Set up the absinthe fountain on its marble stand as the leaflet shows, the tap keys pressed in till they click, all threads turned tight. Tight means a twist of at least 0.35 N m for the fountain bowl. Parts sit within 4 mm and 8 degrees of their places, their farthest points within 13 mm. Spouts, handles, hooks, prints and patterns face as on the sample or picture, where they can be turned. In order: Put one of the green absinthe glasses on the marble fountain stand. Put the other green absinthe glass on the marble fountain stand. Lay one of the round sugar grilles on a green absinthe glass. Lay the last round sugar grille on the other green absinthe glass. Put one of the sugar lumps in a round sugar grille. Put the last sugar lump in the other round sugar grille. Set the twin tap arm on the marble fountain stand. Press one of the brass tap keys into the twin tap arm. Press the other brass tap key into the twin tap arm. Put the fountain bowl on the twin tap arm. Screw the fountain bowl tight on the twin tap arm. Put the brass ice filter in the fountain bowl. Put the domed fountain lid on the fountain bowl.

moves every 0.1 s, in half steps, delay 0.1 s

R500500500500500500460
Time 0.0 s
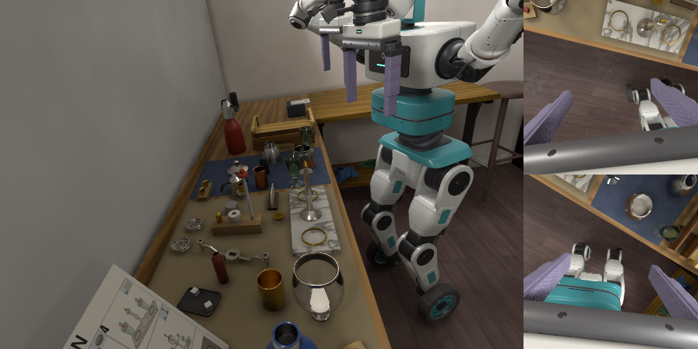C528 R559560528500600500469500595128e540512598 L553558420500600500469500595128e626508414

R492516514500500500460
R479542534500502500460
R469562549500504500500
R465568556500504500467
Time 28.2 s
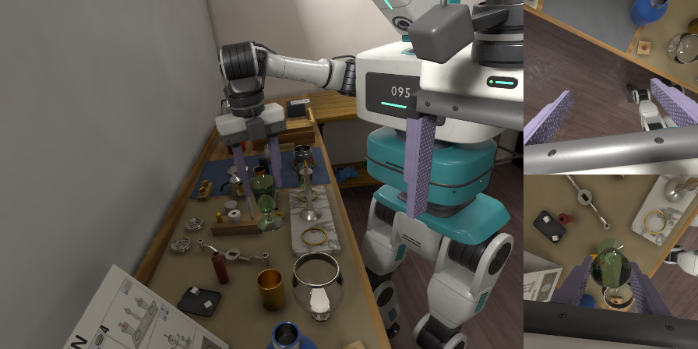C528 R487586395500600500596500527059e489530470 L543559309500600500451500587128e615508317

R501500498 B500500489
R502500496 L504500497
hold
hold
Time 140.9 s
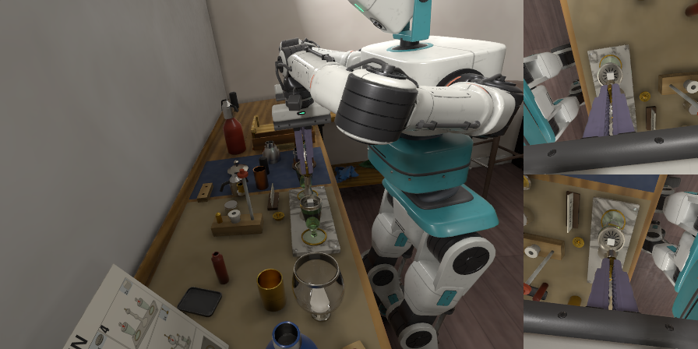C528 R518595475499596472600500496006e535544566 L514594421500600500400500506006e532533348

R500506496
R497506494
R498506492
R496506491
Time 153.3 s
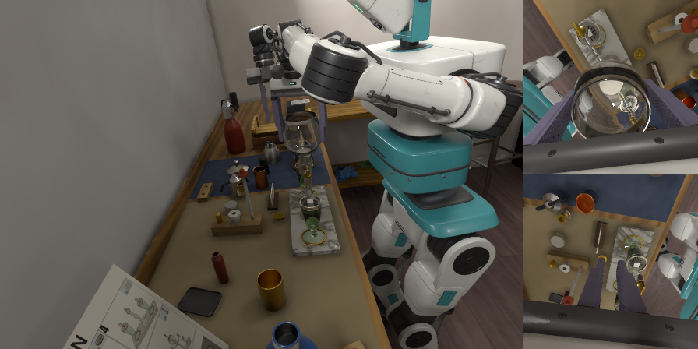C528 R497584497500596473600499496020e541545571 L516584448500600500409500542108e524526374

L500506500
hold
hold
L502502501500544500500
L502502501500588500500
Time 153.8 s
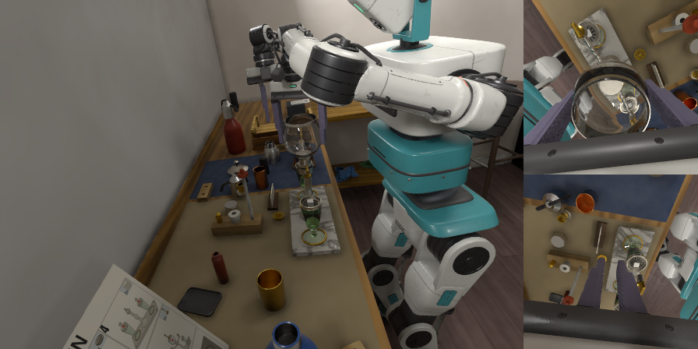C528 R497584497499596473600499496020e541545571 L516585448500600500409500541108e524527374

L502502501500604500500
L502502501500604500500
L503502499500604500500e493520501
L503502499500604500500e496510498
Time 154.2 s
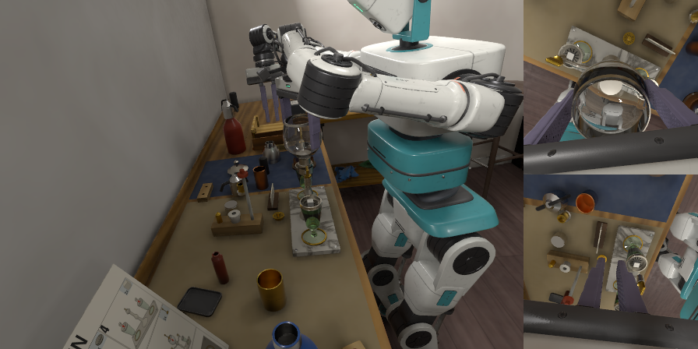C528 R497584497500596473600499496020e541545571 L515585448500600500459500591108e522532375

L504502497500604500500e502496496
L504502497500604500500
L504502497500604500500e497508501
L504502497500604500500e502494496
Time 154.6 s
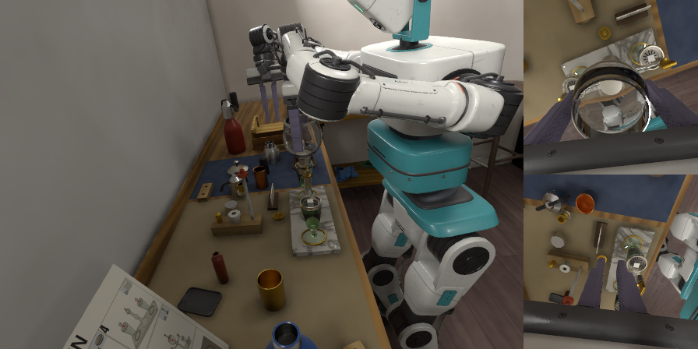C528 R497584497500596473600499496020e541545571 L515585448500600500537500593108e522533375

L505502496500604500500
L503502495500604500500e498508499
L503502495500604500500e503494495
L501502494500604500500
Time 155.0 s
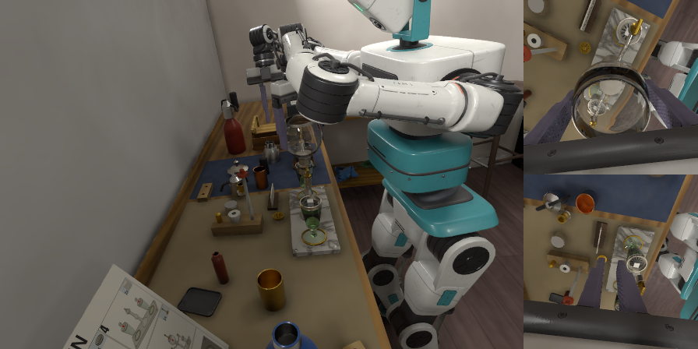C528 R497584497500596473600499496020e541545571 L516586449500600500592500539108e521534375

L501502494500604500500e499506497
L501502494500604500500e504492493
L499502493500604500500
L498502495500604500500e497508501
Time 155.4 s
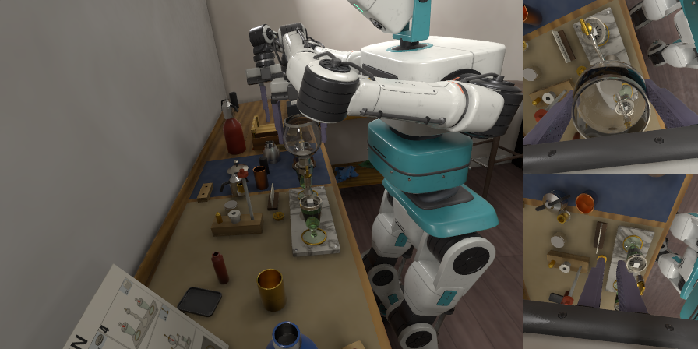C528 R497584497500596473600499496020e541545571 L516586449500600500592500461108e522533375

L498502495500604500500e503494495
L498502495500604500500
L497502496499604502500e498508499
L496502495499604502500e502494496
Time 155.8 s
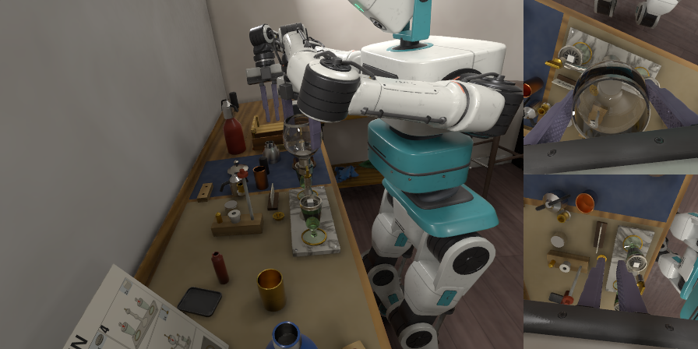C528 R497584497499596473600499496020e541545571 L516586449500600500546500411108e521534375

L497502496499602502500e501496498
L496502498499602502500e499504497
L496502498500604500500e502496501
L496502498500604500500e501498498
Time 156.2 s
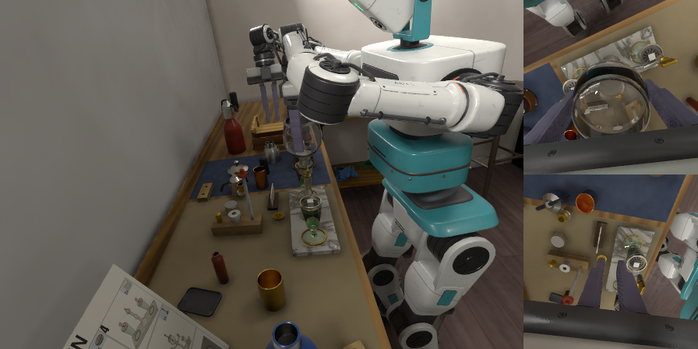C528 R497584497499596473600499496020e541545571 L516586448500600500460500409108e521534375

L496502500500602500500
L497502501500594500500
L497502501500558500500
L499502502500520500500
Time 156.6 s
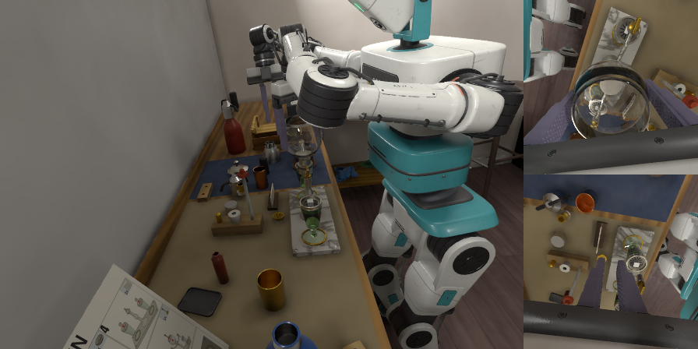C528 R497584497499596473600499496020e541545571 L516586448500600500411500455108e521536375

hold
hold
L500498500
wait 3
L500500500500500500514
hold
hold
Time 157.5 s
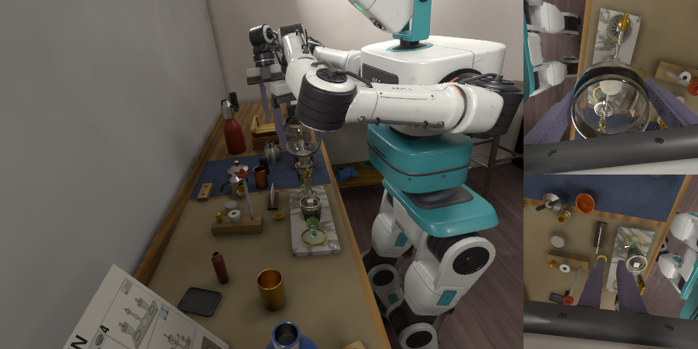C528 R497584497500596473600499496020e541545571 L516586448500600500404500471108e521537375

hold
hold
hold
L500502500500482500500
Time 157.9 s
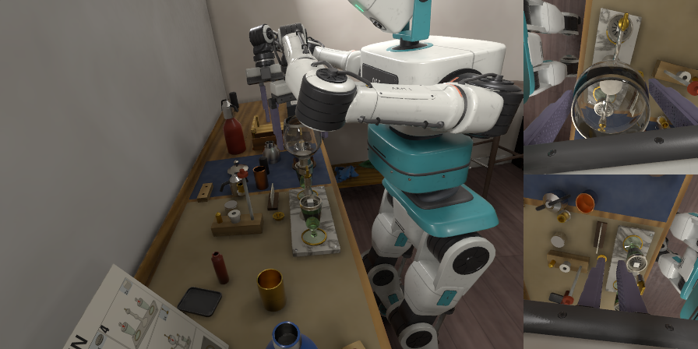C528 R497584497499596473600499496020e541545571 L516586448500600500404500471122e520537375

L499502502500442500500
L499502502500410500500e505482498
L500502500500398500500
L499500497499394502500
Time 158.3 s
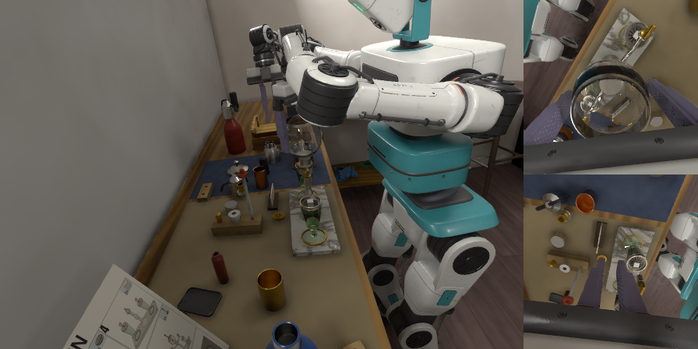C528 R497584497500596473600499496020e541545571 L516586448500600500429500429122e521535375

L500500500500394500500e509474496
L500500500500396500500
L500498500502396501500
L500500500502396501500e511474497
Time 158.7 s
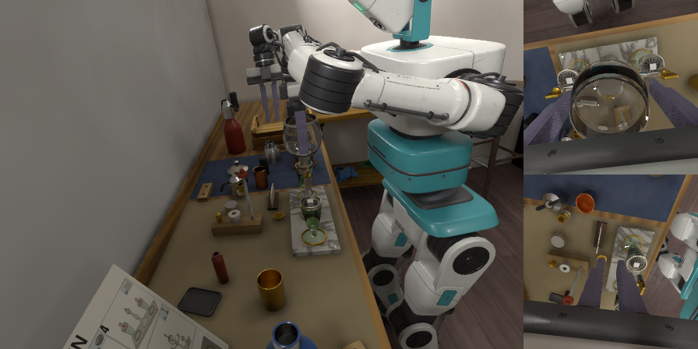C528 R497584497499596473600499496020e541545571 L516586448500600500503500400122e523530374

L500500500500396500500
L500500500500396500500
L500500500500396500500e512472502
L500500500500396500500
